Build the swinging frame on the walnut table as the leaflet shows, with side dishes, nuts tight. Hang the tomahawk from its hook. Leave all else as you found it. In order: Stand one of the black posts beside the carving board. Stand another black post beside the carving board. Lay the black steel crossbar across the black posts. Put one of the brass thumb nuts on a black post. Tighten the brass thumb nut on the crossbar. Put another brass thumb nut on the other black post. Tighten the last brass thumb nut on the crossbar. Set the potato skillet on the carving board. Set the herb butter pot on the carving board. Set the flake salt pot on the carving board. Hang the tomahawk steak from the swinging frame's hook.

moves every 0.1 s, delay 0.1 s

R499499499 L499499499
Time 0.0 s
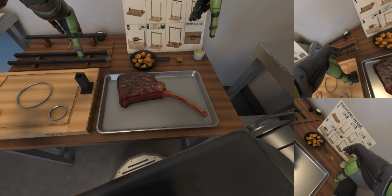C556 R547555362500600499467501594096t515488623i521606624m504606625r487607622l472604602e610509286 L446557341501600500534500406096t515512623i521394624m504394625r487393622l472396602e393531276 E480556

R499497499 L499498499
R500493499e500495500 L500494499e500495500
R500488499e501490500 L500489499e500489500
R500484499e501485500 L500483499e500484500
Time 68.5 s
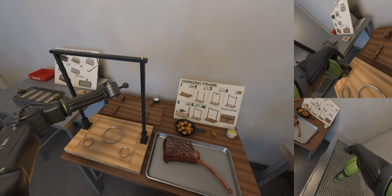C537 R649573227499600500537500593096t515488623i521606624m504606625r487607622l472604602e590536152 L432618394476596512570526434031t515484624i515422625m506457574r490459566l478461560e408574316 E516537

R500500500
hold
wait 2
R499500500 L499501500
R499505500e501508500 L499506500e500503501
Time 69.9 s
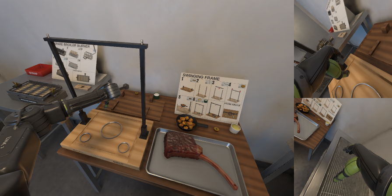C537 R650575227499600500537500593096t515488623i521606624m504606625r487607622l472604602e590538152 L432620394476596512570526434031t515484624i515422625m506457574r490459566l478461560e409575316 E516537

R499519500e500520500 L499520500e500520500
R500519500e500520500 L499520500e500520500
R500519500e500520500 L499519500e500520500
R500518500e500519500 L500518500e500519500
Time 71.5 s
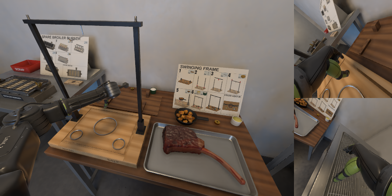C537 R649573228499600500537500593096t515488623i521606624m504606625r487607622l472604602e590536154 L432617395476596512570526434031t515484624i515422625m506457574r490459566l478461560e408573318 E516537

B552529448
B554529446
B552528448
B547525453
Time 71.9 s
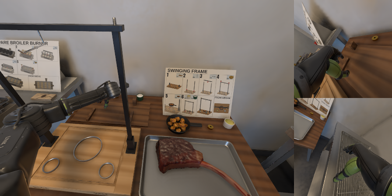C537 R650573227499600500537500593096t515488623i521606624m504606625r487607622l472604602e591536151 L433618394476596512570526434031t515484624i515422625m506457574r490459566l478461560e409573316 E516537

B539521460
B528516471
B515509484
hold
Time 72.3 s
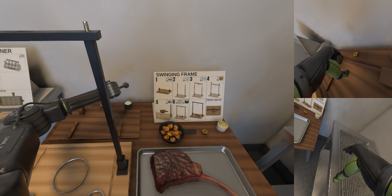C537 R650573226499600499537501593096t515488623i521606624m504606625r487607622l472604602e591536150 L433619393476596511570525434031t515484624i515422625m506457574r490459566l478461560e409573314 E516537

hold
hold
hold
hold
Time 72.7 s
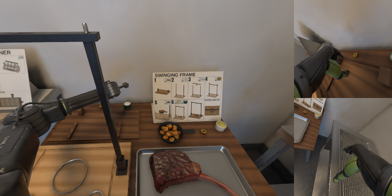C537 R649573227499600500537500593096t515488623i521606624m504606625r487607622l472604602e590536153 L432617394476596512570526434031t515484624i515422625m506457574r490459566l478461560e408573317 E516537

hold
hold
hold
hold
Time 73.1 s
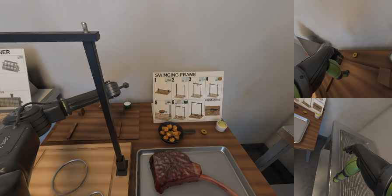C537 R650573227499600500537500593096t515488623i521606624m504606625r487607622l472604602e591536152 L432618394476596512570526434031t515484624i515422625m506457574r490459566l478461560e409573316 E516537

L491502509497505496500
L483505518494509492500
L478506522493511489500
L478507523494511489500
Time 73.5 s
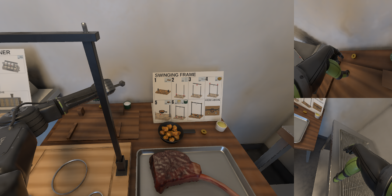C537 R650573227499600500537500593096t515488623i521606624m504606625r487607622l472604602e591536152 L427620400486599507565514425031t515485624i515422625m506457574r490459566l478461560e406572315 E516537

L480510525495511490500
L483514526495510492500
L488517523496507494500
L493517520498504496500
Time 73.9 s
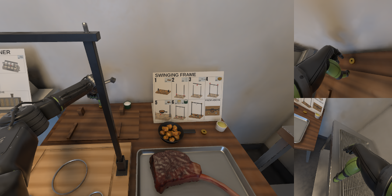C537 R650573227499600500537500593096t515488623i521606624m504606625r487607622l472604602e591536152 L421625410498600500555501417031t515485624i515422625m506457574r490459566l478461560e409573317 E516537

L497515514
L499512509
L500506505
hold
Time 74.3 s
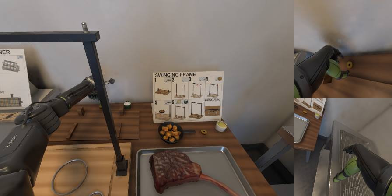C537 R650573227499600500537500593096t515488623i521606624m504606625r487607622l472604602e591536152 L420631414500600499554499416031t515485624i515422625m506457574r490459566l478461560e415575319 E516537

hold
hold
L499509500
L499517500501500500500
L499520500
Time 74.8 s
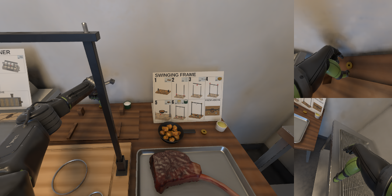C537 R650573227499600500537500593096t515488623i521606624m504606625r487607622l472604602e591536152 L420633414500600500554500416031t515485624i515422625m506457574r490459566l478461560e415576319 E516537

L499517501
L500514500
L500511500
L500506500
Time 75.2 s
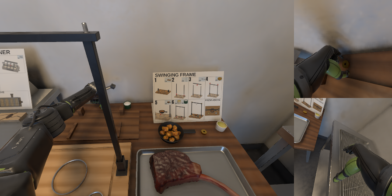C537 R650573227499600500537500593096t515488623i521606624m504606625r487607622l472604602e591536152 L420640414500600500554500416031t515485624i515422625m506457574r490459566l478461560e417579319 E516537

hold
hold
hold
Lt500488500i500512500
hold
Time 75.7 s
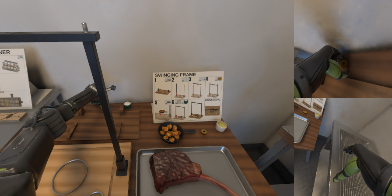C537 R650573227499600500537500593096t515488623i521606624m504606625r487607622l472604602e591536152 L420641414500600500554500416030t515484624i515422625m506457574r490459566l478461560e418579319 E516537

Lt500488500i500512500
Lt500497499i500504499l500500499
Lt501494498i501507498m500500497r500500497l500500497
Lt501490497i501510497l501500497
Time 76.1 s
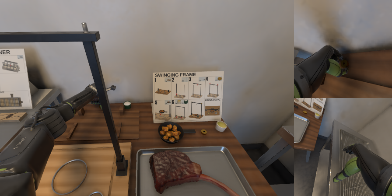C537 R650573227499600500537500593096t515488623i521606624m504606625r487607622l472604602e591536152 L420641414500600500554500416015t515474624i515433625m506457574r490460566l478461560e418579319 E516537

Lm500500497r500500497
Lt500490498i501510498m500500497r500500497l501499497
Lm500500497
Lm500500497r500500497
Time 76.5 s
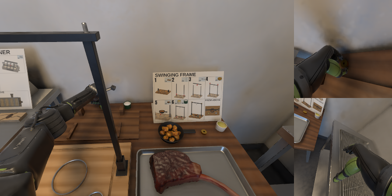C537 R650573227499600500537500593096t515488623i521606624m504606625r487607622l472604602e591536152 L420641414500600500554500416013t515473624i515434625m506456570r490460562l479460556e418579319 E516537

Lm500500497r500500497l500500498
L499491500
L499475500m500500497r500499497l500499498
L504465495502499502500e482484496
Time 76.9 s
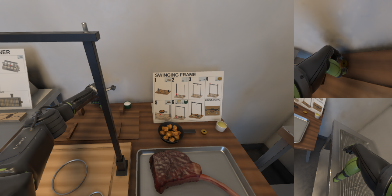C537 R650573227499600500537500593096t515488623i521606624m504606625r487607622l472604602e591536152 L419639414500600500554500416013t515473624i515434625m506456567r490460559l479460553e416578319 E516537

L512464485506497505500m500500497r500499498l500499498
L517471476509495507500
L521477471511493508500
L524482468512493510500m500498499r500499499
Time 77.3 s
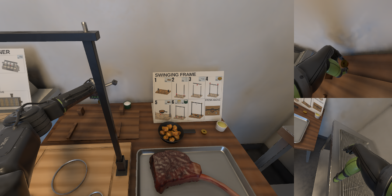C537 R650573227499600500537500593096t515488623i521606624m504606625r487607622l472604602e591536152 L425625408492599511558513419013t515473624i515434625m506456563r490459557l478459551e406573314 E516537

L526483468513493510500
L521486474511494508500
L511493486506496504500
hold
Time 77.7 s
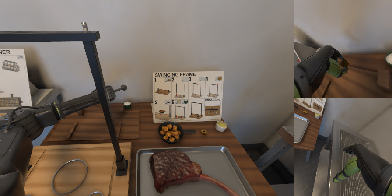C537 R650573227499600500537500593096t515488623i521606624m504606625r487607622l472604602e590536152 L433618396478594526562534429014t515473624i515434625m506455563r490458556l478459551e404575313 E516537

hold
hold
hold
hold
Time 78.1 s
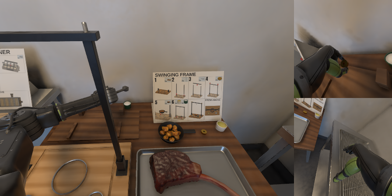C537 R650573227499600500537500593096t515488623i521606624m504606625r487607622l472604602e591536152 L433618396478594526562534430014t515473624i515434625m506455563r490458556l478459551e404575313 E516537

L500500501
L500501501
hold
L500500500
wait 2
B494497506
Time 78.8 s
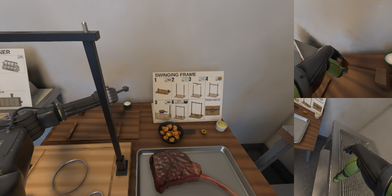C537 R650573227499600500537500593096t515488623i521606624m504606625r487607622l472604602e591536152 L434618396478594526562534430014t515473624i515434625m506455563r490458556l478459551e404575313 E516537

B483491516
B471484528
B460478538
B452473546
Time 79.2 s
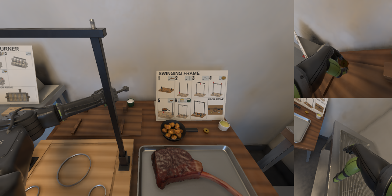C537 R650573226499600500537501593096t515488623i521606624m504606625r487607622l472604602e591536150 L434619395478594526562534430014t515473624i515434625m506455563r490458556l478459551e404575311 E516537

B448470551
B447469553
B449471550
B454474545
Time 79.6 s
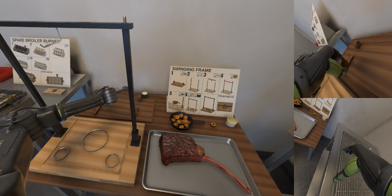C537 R650573227499600500537500593096t515488623i521606624m504606625r487607622l472604602e593536151 L434618396478594526562534430014t515473624i515434625m506455563r490458556l478459551e404575309 E516537

B462479537
B473485527
B485492515
L499503504499500500500
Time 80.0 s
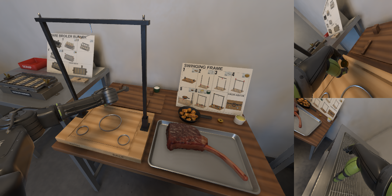C537 R650573228499600500537500593096t515488623i521606624m504606625r487607622l472604602e591536154 L434617397478594527562535430014t515473624i515434625m506455563r490458556l478459551e404575315 E516537

hold
hold
L499498499
hold
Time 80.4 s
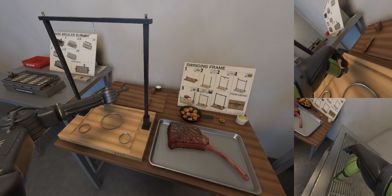C537 R650573227499600500537501593096t515488623i521606624m504606625r487607622l472604602e591536151 L434619396478594526562534429014t515473624i515434625m506455563r490458556l478459551e405575312 E516537

hold
hold
hold
hold
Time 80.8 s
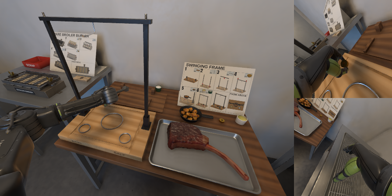C537 R650573227499600500537500593096t515488623i521606624m504606625r487607622l472604602e590536152 L434618396478594526562534430014t515473624i515434625m506455563r490458556l478459551e404575313 E516537

R499495500e500496500 L500496500e500496500
R500489500e500489500 L500489500e500489500
R500482500e500482500 L500481500e500482500
R500476501e500478500 L499476500e500478500
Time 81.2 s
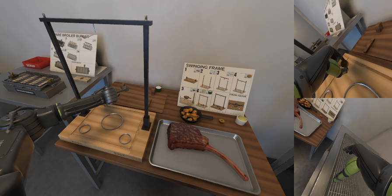C537 R650573227499600500537500593096t515488623i521606624m504606625r487607622l472604602e591535152 L434618396478594526562534430014t515473624i515434625m506455563r490458556l478459551e404574313 E516537

R499471501e500476501 L499472501e499476500
R499475500e500479500 L499476501e500478500
R500478500e500480500 L500479500e500479500
R500479500e500480500 L500479500e500480500
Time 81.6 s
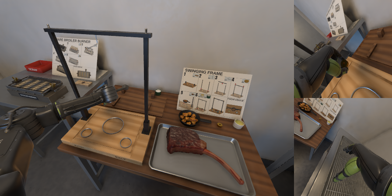C537 R649571227499600500537500593096t515488623i521606624m504606625r487607622l472604602e591534152 L433616396478594526562534430014t515473624i515434625m506455563r490458556l478459551e404573313 E516537

R500479500e500480500 L500479500e500480500
R500480500e500480500 L500480500e500480500
R499480500e500480500 L500481500e500481500
R499480500e500481500 L500480500e500481500
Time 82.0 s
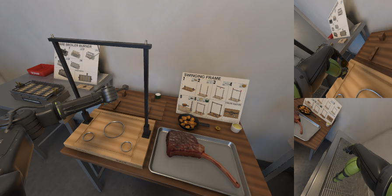C537 R650571227499600500537500593096t515488623i521606624m504606625r487607622l472604602e591534152 L434616396478594526562534430014t515473624i515434625m506455563r490458556l478459551e404573313 E516537

R499480500e500481500 L499481500e500481500
R500483500e500482500 L499483499e500482500
R500489500e500484499 L499489499e500485499
hold
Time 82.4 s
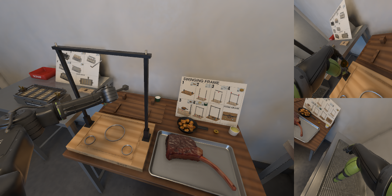C537 R650572227499600500537500593096t515488623i521606624m504606625r487607622l472604602e591535152 L434617396478594526562534430014t515473624i515434625m506455563r490458556l478459551e404574313 E516537

hold
hold
hold
R499498499
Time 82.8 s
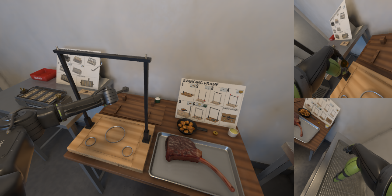C537 R650573227499600500537500593096t515488623i521606624m504606625r487607622l472604602e590536152 L434619396478594526562534429014t515473624i515434625m506455563r490458556l478459551e404575313 E516537

L499496495501501500500
L500490483502504499500
L500484471503508498500
L500479463503510498500
